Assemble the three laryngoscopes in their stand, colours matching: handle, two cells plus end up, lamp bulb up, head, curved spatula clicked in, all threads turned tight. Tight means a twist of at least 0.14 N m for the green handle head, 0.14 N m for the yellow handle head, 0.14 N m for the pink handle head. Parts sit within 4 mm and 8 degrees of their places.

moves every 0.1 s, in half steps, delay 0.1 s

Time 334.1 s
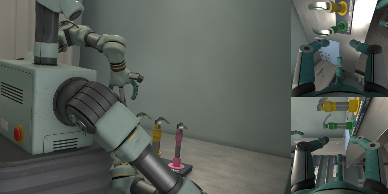C509 R496609558506500600450586503062t500461647i534519646m466520647e541606449 L487563587520589541507540409060t500538646i533481647m467481646e420501605

done
